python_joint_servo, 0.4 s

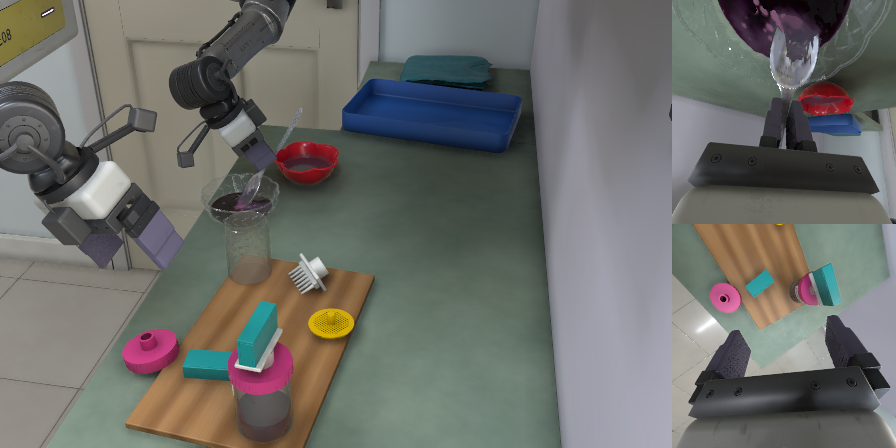R joints -4 68 8 131 71 -79 145, 406 -384 246, 42 21 -88, 87 -37 33, 94. L joints 69 28 -104 125 36 -103 130, 404 112 110, 47 26 -84, -50 87 0, 10. Torso joints 391. Base. Camera 745 -1005 690, -16 84 -53, 98 18 -1
right.servo_j([-0.061, 1.192, 0.132, 2.281, 1.234, -1.375, 2.537])
right.gripper.move(0.094)
left.servo_j([1.204, 0.492, -1.822, 2.177, 0.624, -1.795, 2.269])
left.gripper.move(0.010)
torso.move(0.391)
base.move(0.000, 0.000, 0.000)

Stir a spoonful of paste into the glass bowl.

right.servo_j([-0.056, 1.193, 0.129, 2.283, 1.235, -1.377, 2.540])
left.servo_j([1.203, 0.395, -1.797, 2.088, 0.658, -1.807, 2.264])
left.gripper.move(0.000)
torso.move(0.390)
